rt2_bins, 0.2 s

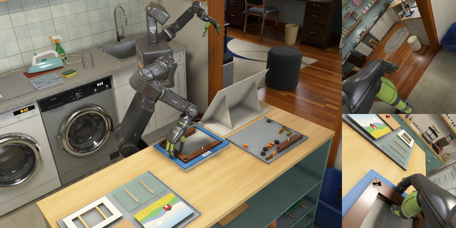R -12 -540 45, -2 2 -100, -92 -40 0, 36, tips 15 22 124, 24 72 126, 7 72 126, -10 43 57, -22 41 51. L 507 338 331, 0 0 -100, -100 0 0, 96, tips 15 12 123, 21 -106 124, 4 -106 125, -13 -107 122, -28 -104 102. Base. Camera -333 -1862 1061, 19 84 -50, 96 -26 -6

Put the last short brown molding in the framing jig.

0 128 128 128 128 128 128 153 128 129 128 128 127 128 128 128 128 128 126 132 127 127 131 128 128 128 128 128 128 0 128 128 128 128 128 128 128 128 128 128 128 128 128 128 128 128 128 128
